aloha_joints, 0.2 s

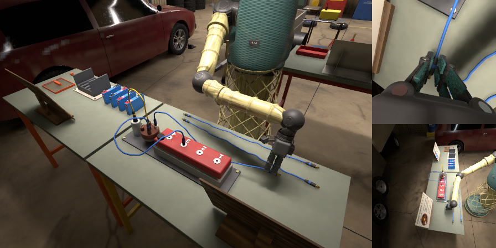R joints 62 0 104 74 41 93 159, 810 221 88, 30 -10 -95, -95 1 -30, 14. Torso joints 826. Camera 1478 140 815, -71 -33 -63, -40 92 -4
[1.089, 0.008, 1.818, 1.285, 0.719, 1.627, 2.771, 0.12, 0.826]

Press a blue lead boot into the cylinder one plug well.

[1.148, -0.016, 1.796, 1.242, 0.784, 1.719, 2.648, 0.00, 0.826]
